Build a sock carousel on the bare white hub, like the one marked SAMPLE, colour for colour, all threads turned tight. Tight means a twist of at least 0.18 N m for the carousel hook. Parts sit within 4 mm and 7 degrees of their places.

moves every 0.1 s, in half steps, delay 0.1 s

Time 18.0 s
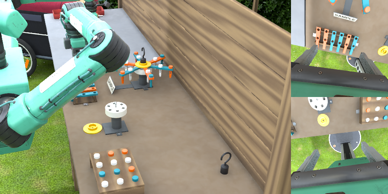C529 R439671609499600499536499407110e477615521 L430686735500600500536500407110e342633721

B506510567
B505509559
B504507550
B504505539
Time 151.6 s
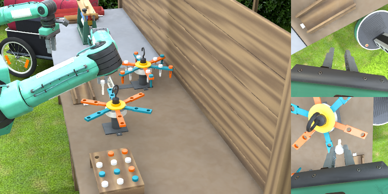C529 R458712656500600499403500475021e469640563 L387700716501600499465500406028e304669749

R537500527
R520498504
hold
hold
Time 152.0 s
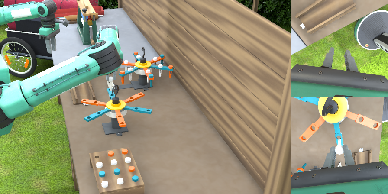C529 R465712662500600500403500475021e468643570 L387700716501600499465500406028e304669749

hold
hold
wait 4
R501506494
R502518492
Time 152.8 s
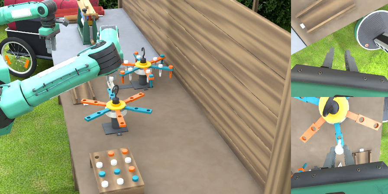C529 R465712662501600500403501475021e468643570 L387700716501600499465500406028e304669749

R502540492502500502500
R501556496
R500566498
R500562498
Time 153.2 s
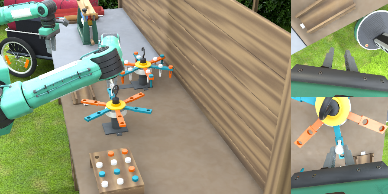C529 R466722662499600500403499475021e470648569 L387700716501600499465500406028e304669749

R498546498
R498526498
hold
R499500496500500500511
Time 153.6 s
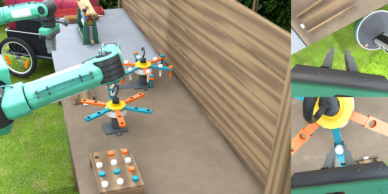C529 R465731662499600500403500475021e471653571 L387700716501600499465500406028e304669749

hold
hold
hold
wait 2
R498482498
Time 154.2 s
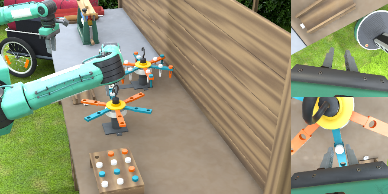C529 R465731661499600500403500475032e471653570 L387700716501600499465500406028e304669749

R495466495500500498506
R480458481
R461460462e498468473
R446474432e503470451
